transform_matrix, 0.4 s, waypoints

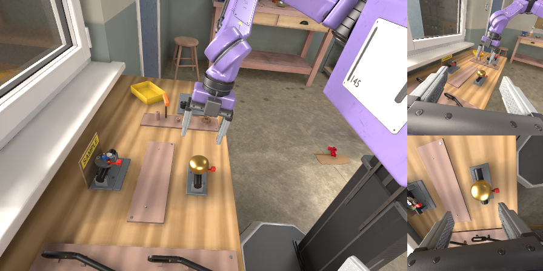R 453 -38 918, 15 9 -99, -99 4 -15, 80. L 341 334 1029, 44 -89 -10, -90 -44 -5, 94. Camera 480 407 1272, -6 -78 -63, -99 -1 11
right matrix: -0.028 -0.988 0.149 0.453 -0.996 0.041 0.085 -0.038 -0.090 -0.146 -0.985 0.918; gripper: 0.080
left matrix: 0.001 -0.896 0.443 0.341 -0.116 -0.441 -0.890 0.334 0.993 -0.050 -0.104 1.029; gripper: 0.094

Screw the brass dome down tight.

right matrix: -0.025 -0.984 0.179 0.454 -0.994 0.043 0.102 -0.037 -0.108 -0.175 -0.979 0.928
left matrix: 0.002 -0.896 0.444 0.341 -0.116 -0.441 -0.890 0.334 0.993 -0.050 -0.105 1.029
